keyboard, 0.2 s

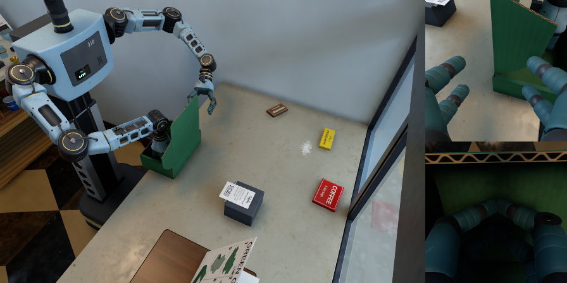R -204 1007 838, 1 100 0, 45 0 89, 0, tips 18 -4 130, 19 6 130, -19 5 130, -19 -5 130. L -50 867 997, -14 50 -86, -99 0 17, 64, tips 19 40 131, 19 -40 131, -19 -40 131, -19 40 131. Base. Camera 1024, 0 73 68, 100 0 0

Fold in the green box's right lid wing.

L> x1
